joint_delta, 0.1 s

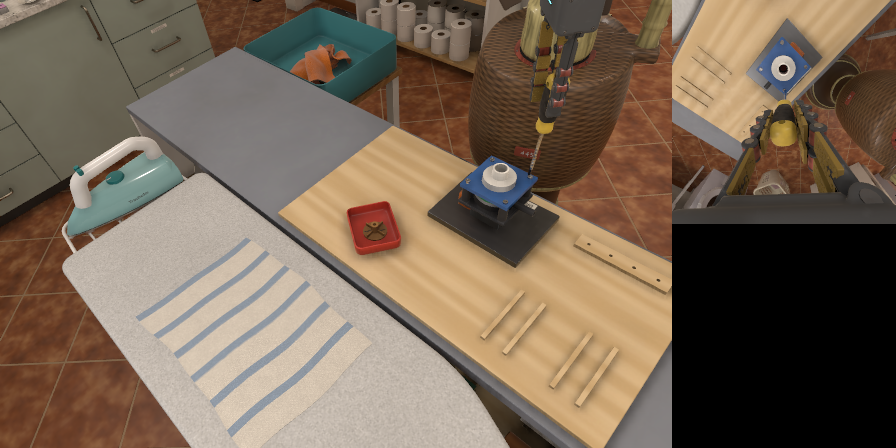R joints -1 -5 24 98 3 65 -113, 507 25 291, -2 4 -100, -92 -40 1, 31. Torso joints 243. Camera 1192 33 747, -56 -35 -75, -41 90 -12

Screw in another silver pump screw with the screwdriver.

R499501499498500504502490
